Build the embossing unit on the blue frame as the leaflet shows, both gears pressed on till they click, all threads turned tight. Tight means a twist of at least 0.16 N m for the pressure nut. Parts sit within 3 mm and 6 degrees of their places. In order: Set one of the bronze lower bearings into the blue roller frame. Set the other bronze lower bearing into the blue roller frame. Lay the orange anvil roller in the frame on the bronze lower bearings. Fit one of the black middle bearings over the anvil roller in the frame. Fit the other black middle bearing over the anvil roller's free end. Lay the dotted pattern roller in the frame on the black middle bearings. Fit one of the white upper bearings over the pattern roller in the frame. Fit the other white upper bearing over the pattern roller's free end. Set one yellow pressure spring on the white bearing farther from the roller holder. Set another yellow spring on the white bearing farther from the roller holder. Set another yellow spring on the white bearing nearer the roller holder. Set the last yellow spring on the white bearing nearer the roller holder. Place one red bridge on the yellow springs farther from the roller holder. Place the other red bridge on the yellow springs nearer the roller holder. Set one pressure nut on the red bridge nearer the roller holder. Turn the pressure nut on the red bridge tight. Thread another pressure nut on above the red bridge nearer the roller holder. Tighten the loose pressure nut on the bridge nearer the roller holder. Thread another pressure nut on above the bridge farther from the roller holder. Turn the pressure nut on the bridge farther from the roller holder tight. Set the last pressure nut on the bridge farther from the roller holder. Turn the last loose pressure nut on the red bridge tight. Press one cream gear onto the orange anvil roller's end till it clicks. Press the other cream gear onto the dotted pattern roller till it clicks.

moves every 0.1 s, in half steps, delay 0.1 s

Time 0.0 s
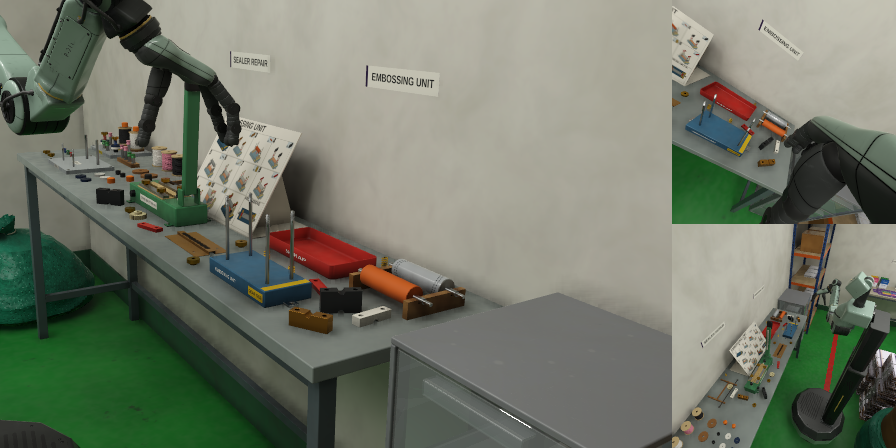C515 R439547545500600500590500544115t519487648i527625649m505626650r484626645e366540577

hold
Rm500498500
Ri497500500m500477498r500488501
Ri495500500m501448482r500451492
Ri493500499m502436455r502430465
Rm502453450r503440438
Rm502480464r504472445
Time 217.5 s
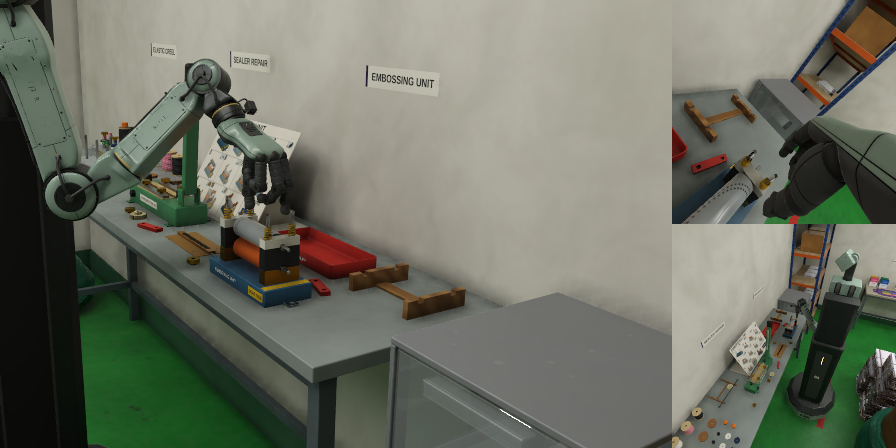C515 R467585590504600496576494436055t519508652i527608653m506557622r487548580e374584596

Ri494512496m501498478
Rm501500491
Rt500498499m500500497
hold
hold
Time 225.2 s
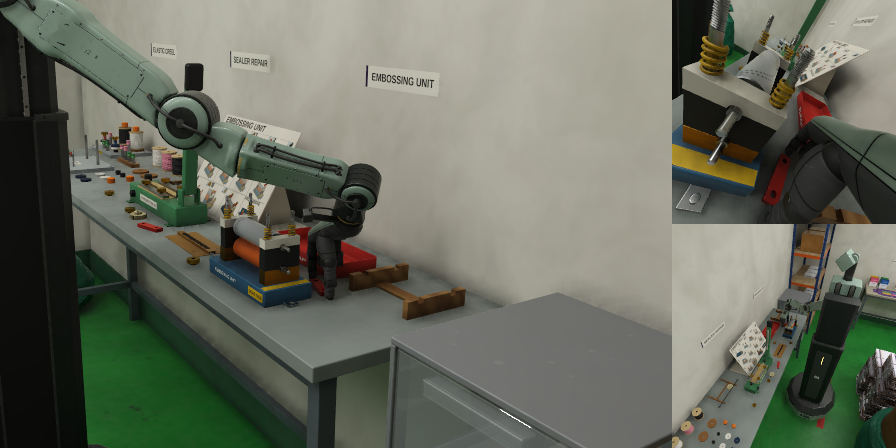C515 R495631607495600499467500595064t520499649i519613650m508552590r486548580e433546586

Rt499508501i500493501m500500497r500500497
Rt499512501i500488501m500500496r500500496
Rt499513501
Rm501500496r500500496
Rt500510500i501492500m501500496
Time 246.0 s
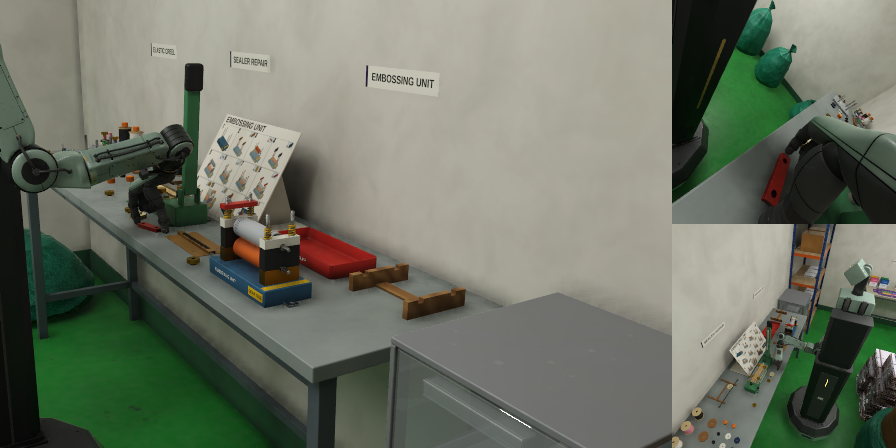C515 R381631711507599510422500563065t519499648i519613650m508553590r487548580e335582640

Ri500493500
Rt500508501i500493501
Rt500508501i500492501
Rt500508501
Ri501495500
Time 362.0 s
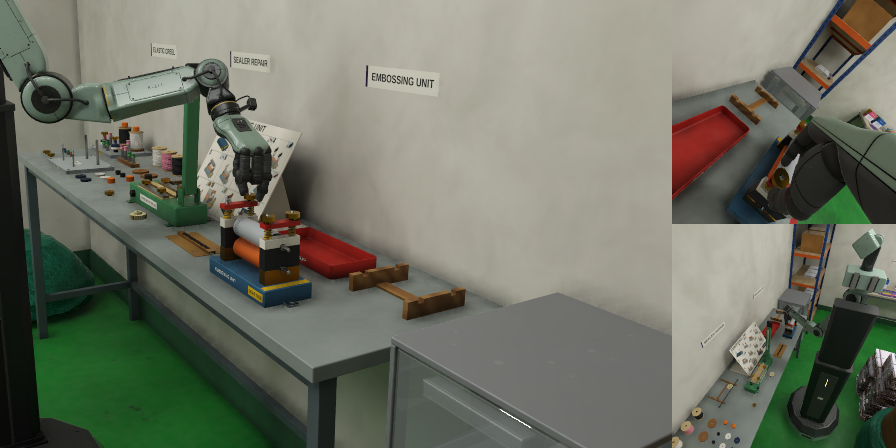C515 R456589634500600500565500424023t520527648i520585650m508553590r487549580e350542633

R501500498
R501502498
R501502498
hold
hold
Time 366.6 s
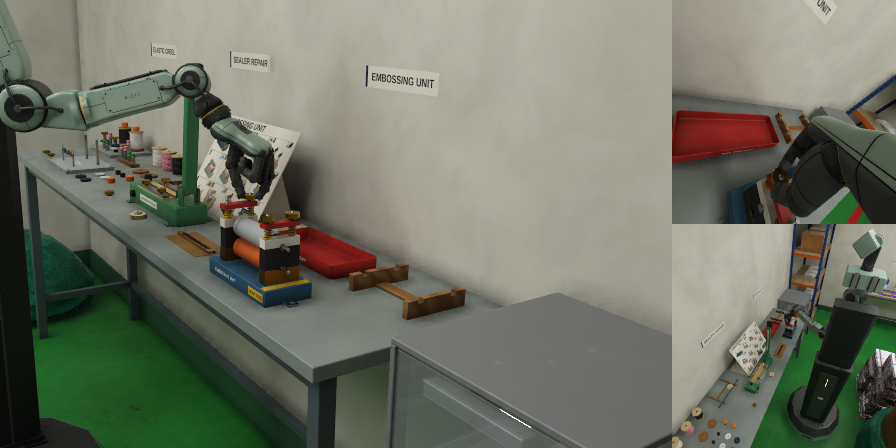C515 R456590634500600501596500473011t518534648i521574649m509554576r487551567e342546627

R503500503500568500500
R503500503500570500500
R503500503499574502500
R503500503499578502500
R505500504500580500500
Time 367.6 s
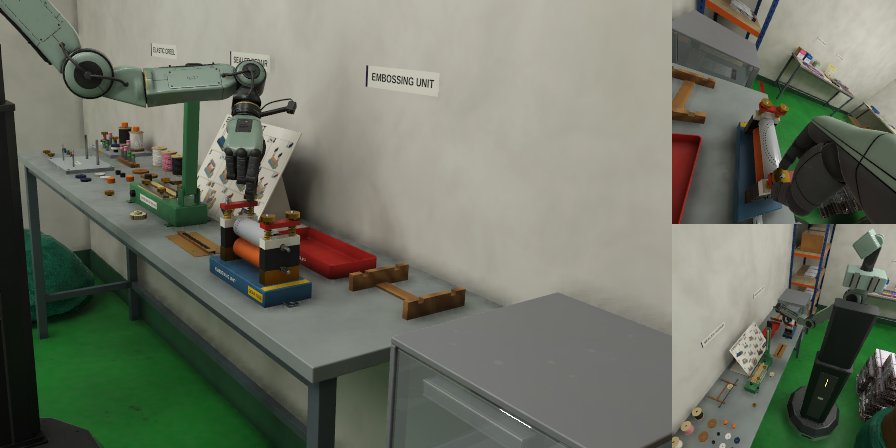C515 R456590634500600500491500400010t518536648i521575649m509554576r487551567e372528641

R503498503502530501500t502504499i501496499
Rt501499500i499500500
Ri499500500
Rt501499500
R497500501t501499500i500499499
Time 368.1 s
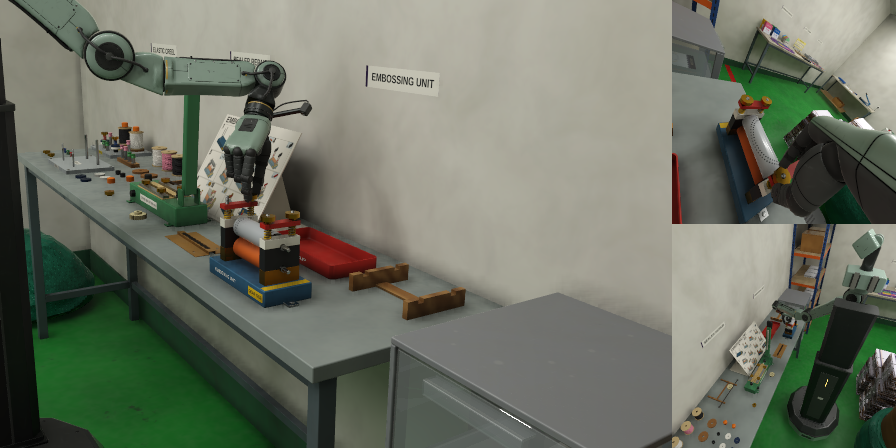C515 R457590634500600500466500406013t517535648i520579650m509554576r487551567e381520642

Rt501495500i500501499
Rt501493500i499506499m500499505r500498505
Rt501494501i499507500m500499507r500498506
Rm500500507r500500508
Ri500501501m499500507r500499507
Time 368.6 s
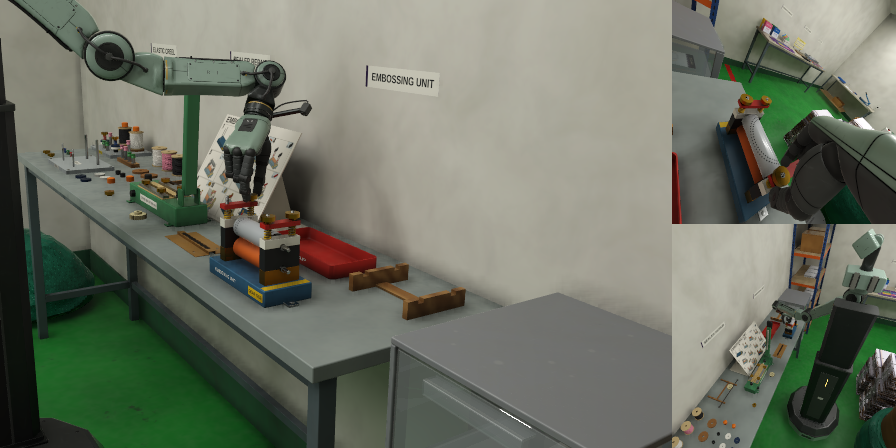C515 R456590634500600500466500406021t519528648i520584649m509553580r487549571e380520642

Rm499500507r500499506
Ri500498500m500500503
R501498498m500500503r500500502
Rr500500501
hold
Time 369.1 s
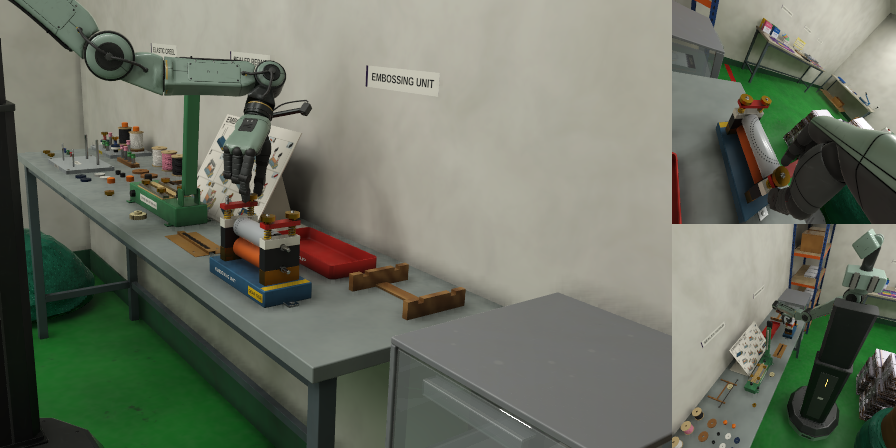C515 R456589634500600500466500406023t519527649i520585650m508553588r487549579e381520642

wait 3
R497500501
hold
R498498504
hold
R500500500
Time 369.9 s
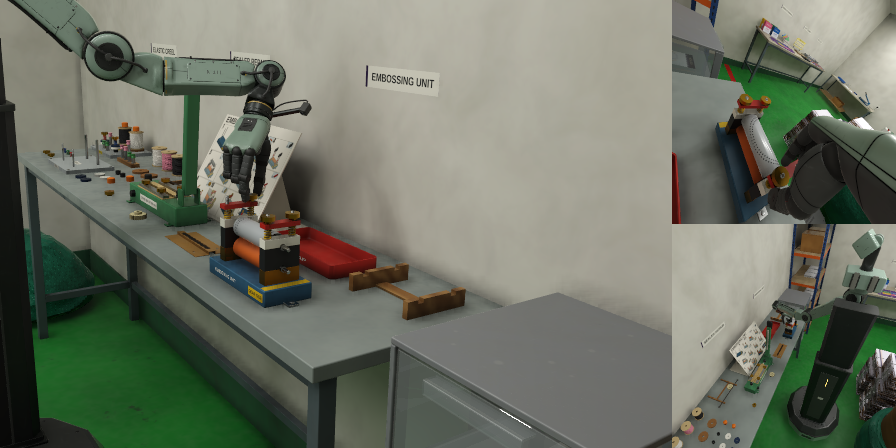C515 R456589634500600500466500406023t519527649i520585650m508552589r487549580e380520642

R501500498500498500500
R500500500500478500500
R500500500500452500500
R497502501500438500500
R497500501498432499500
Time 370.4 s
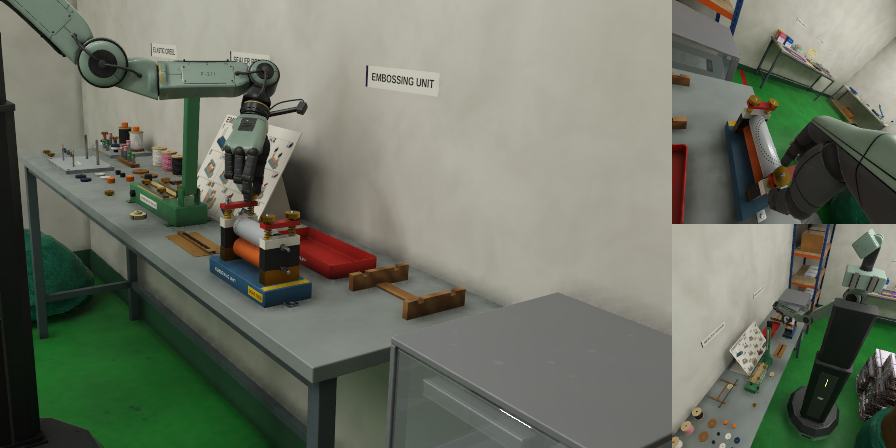C515 R457589634500600500484500401023t519527649i520585650m508552589r487549580e375526642

R498500499499424497500
R499500497501420498500
R499500497500422500500
R500500500500422500500
R500502500501438498500
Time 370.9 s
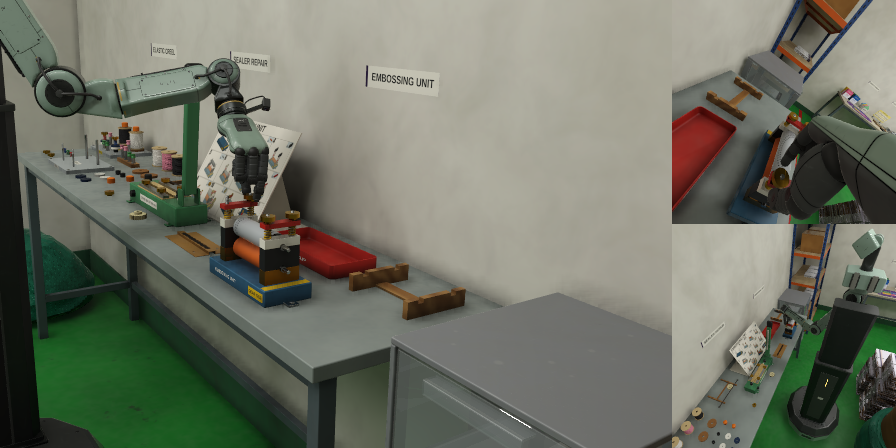C515 R456589634499600500553500415023t519527649i520585650m508552589r487549580e354540635

R500504500501470498500
R499504502
hold
hold
hold
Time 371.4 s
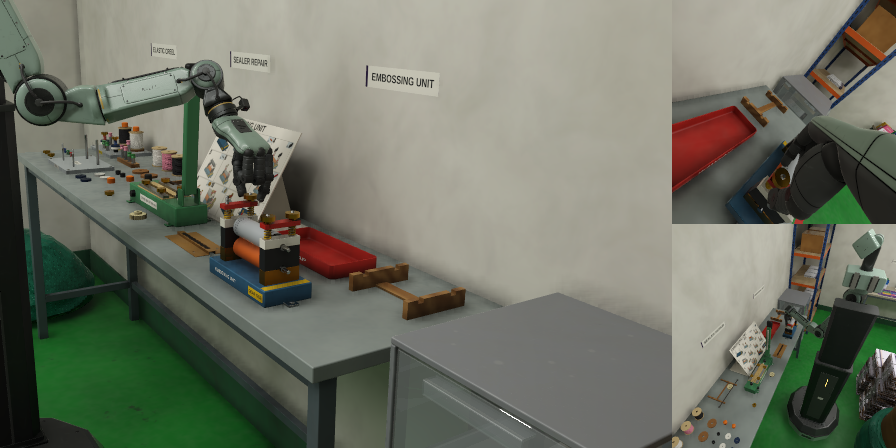C515 R456590635500600500575500433023t519527649i520585650m508552589r487549580e348544632

Rt500503500i500497500
Rt501507500i501493500
Rt500509500i501490500
Rt500511500i501489500
Rt500502499i500497499
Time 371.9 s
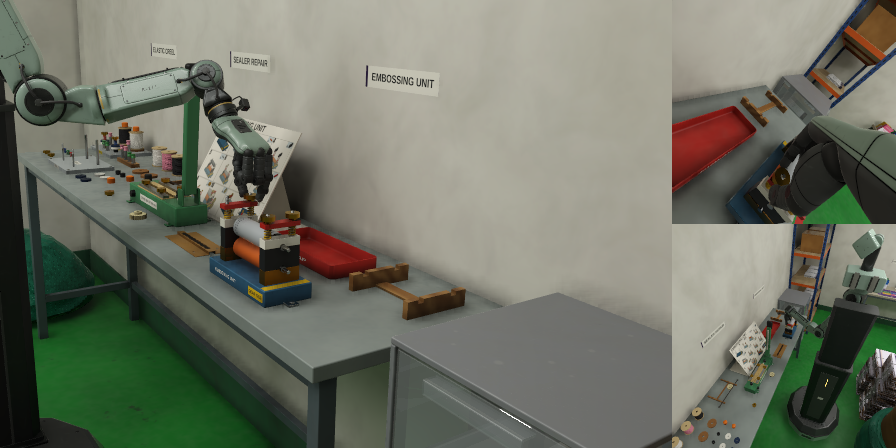C515 R456590634500600500574500433014t520533649i521579650m508552589r487549580e348544632

Rt502514495i503484494m500500498r500500498
Rt503529489i505471488m500500496r500500496
Rt504536485i507464484
R499498502m500500496r500500496
Rt504536485i507464484m500500496r500500497
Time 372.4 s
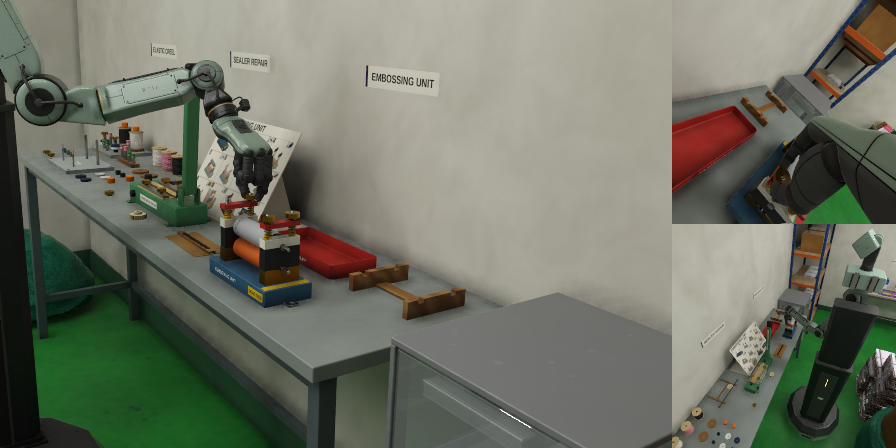C515 R456590635500600500574500433009t520536648i521576649m508553586r487549576e348544632

R499498497m500500496r500500497
Rm500500496r500501497
hold
Rt506535485i506469485m500500496r500501497
R493500490500516500500
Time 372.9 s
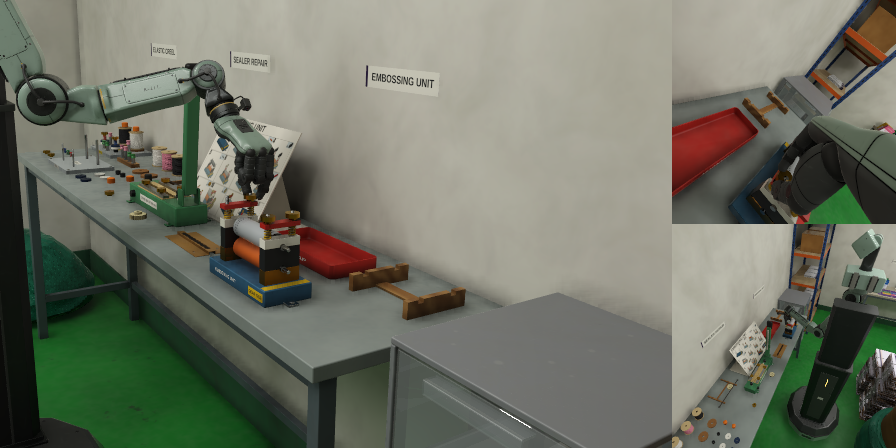C515 R457590636500600500575500434006t519538647i522572649m508553580r487549571e348543632

R493500490500546500500m500501497r500501497
R491500491499568502500
R489502491499578502500
R483508490498580504500t498518491i505474487m500501499r500501499
R478504495498580504500t498514493i505477488
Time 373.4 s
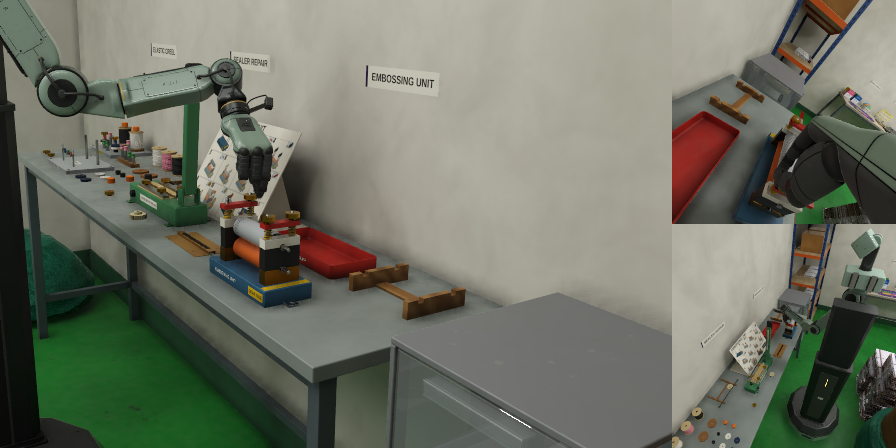C515 R459589635502600501539500408000t526556642i523565646m508554576r487551568e358538637

R477504498500576504500t498517492i505474487
R477504498499570506500t493484507i497512504m500499503r500499503
R474504499499564506500t493486507i498508504m500498514r500497512
R472506499499544506500t494492504i498507502
Rt500514496i500493498m500500506r500499506
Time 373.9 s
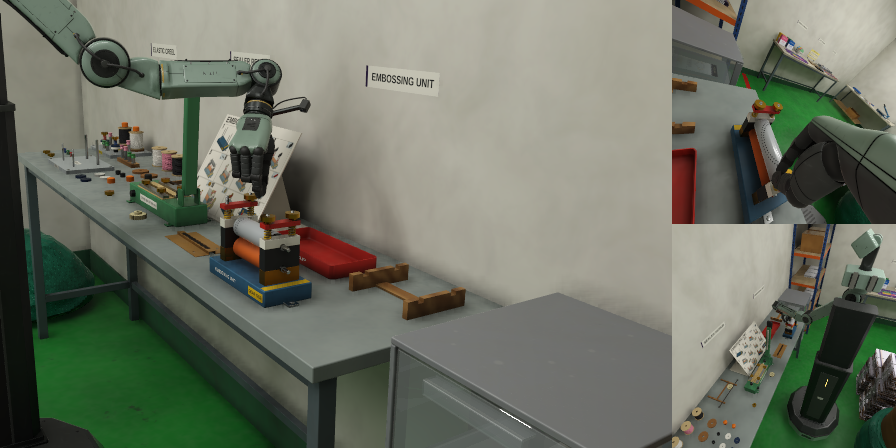C515 R460589634503600500473501404000t522545647i524564647m508553580r487550571e379522642

Rt499499500i497509504m500501503r500500503
Ri497512505
R493496501500500500500t499495501i496515505
R493496501i496517505
Ri495516504
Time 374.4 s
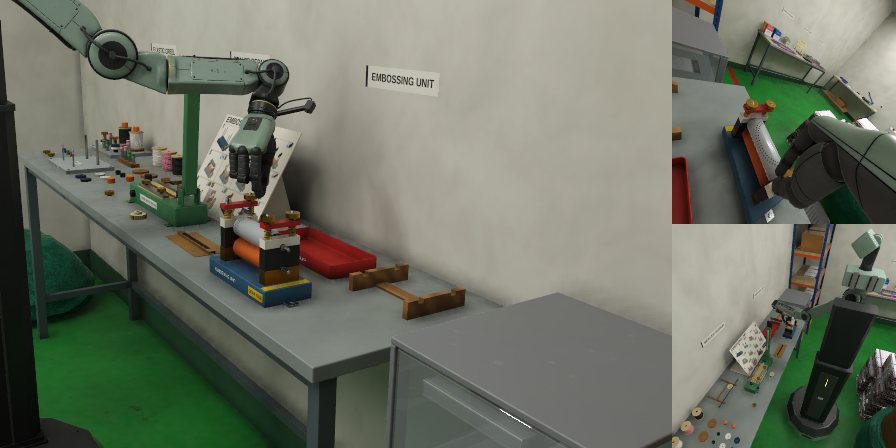C515 R460589634503600500467501406000t519542648i523564649m508553590r487548580e381519643

Ri496513502
R496506498i497505500
R498506499i498500499
R496502500t500496500i498501499
R493502501t500493500i498503498
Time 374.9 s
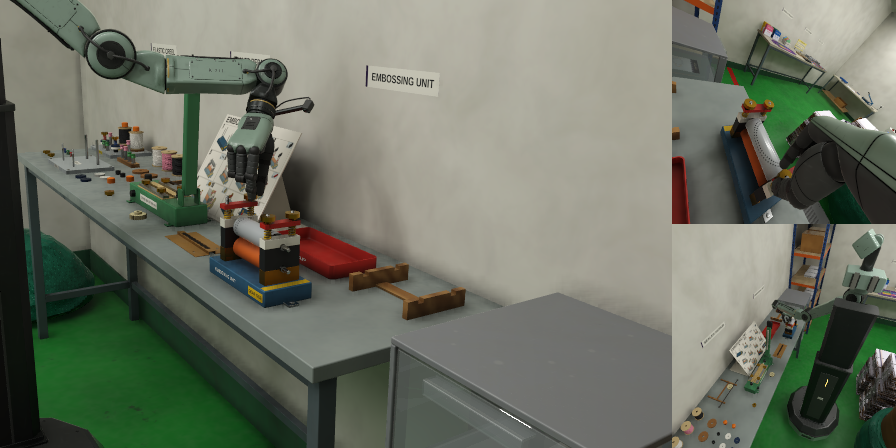C515 R459589634502600500467500406007t519541648i520581652m508553590r487548580e381520642

R493502501t500490500i498506498
R494502499501500503500t500489500i498507498
R494504499i499503499
R494504499i500499500
R494504499501500503500
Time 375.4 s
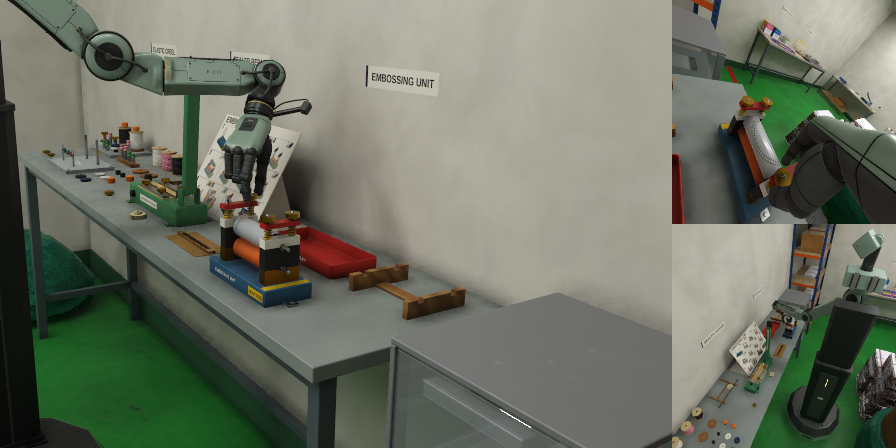C515 R457589634501600500467500406023t519529648i519587650m508553590r487548580e380521642

R494504499
R496502500
hold
hold
R498500499500472500500
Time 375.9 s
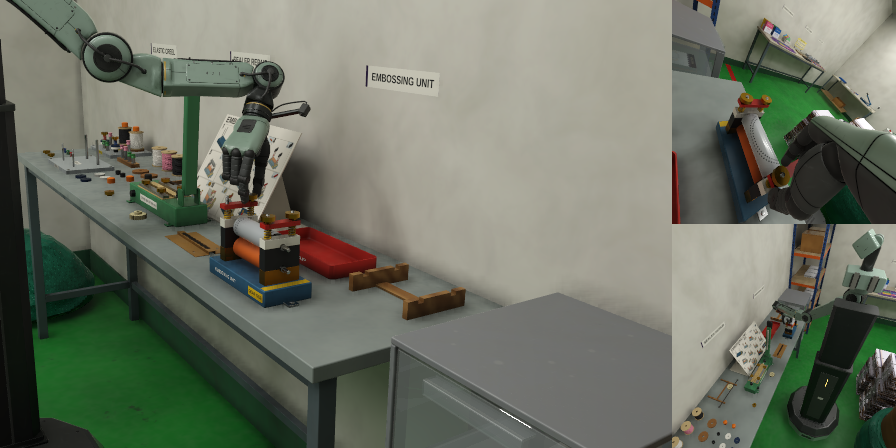C515 R456590634500600500467500406023t519527648i520585650m508553590r487548580e380521642

R498500499500446500500
R498500499500436500500
R498498499500430500500
R497500501501424498500
R500502500499422497500
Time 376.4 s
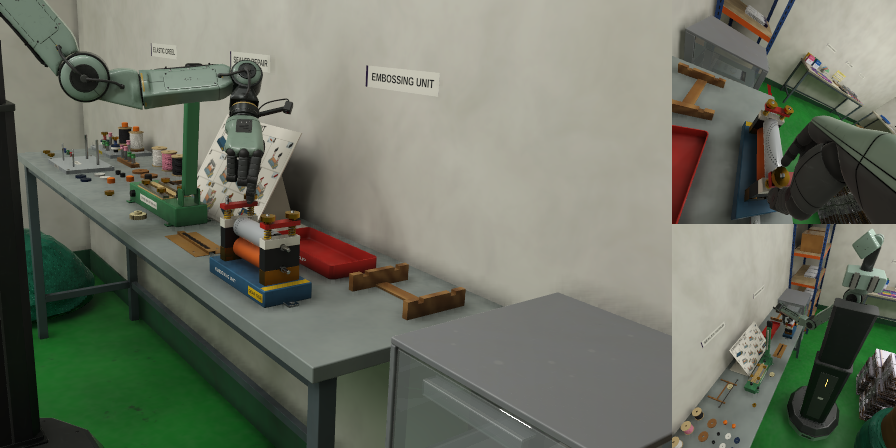C515 R456590634499600501513501401023t519527648i520585650m508553590r487548580e365533639

R500502500499422497500
R499500502501424498500
R500498500501450498500
R500498500501482498500
R502500501
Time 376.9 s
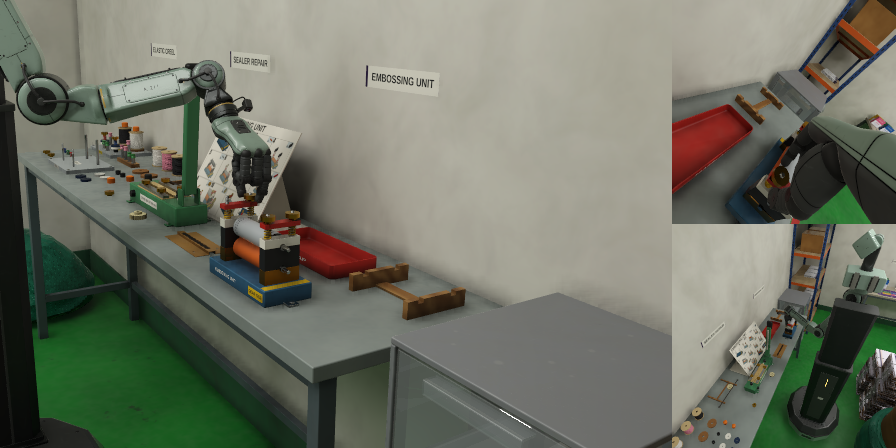C515 R456590634500600500572500430023t519527648i520585650m508553590r487548580e348543632

R502500501500500500500
hold
Rt500503500i500497500
Rt500506500i501494500
Rt500509500i501491500
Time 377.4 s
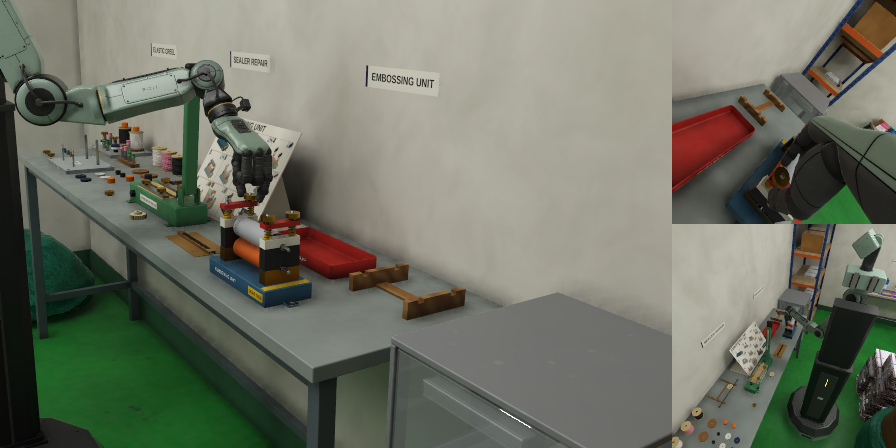C515 R456590634500600500573500431022t519528648i520585650m508553590r487548580e348543632

Rt500511500i501489500
Rt500501500i500497500m500500499
Rt501512496i502486495m500499497r500500498
Rt503527490i505472489m500499496r500500496
Rt504536485i507464483m500500496
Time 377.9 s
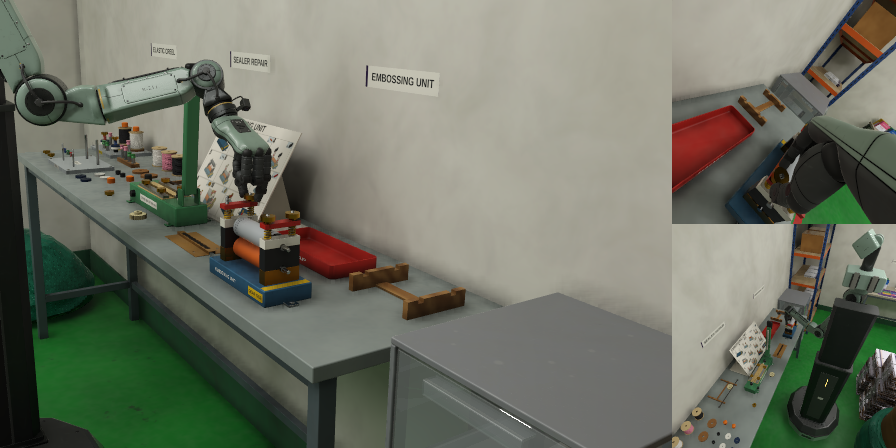C515 R456590634500600500573500431012t519534649i520578650m508553589r487548580e348543632

Rm500500496r500500496
Rt504537485i507463483m500500496r500500497
Rm500500496r500500497
Rm500500496r500500497
hold
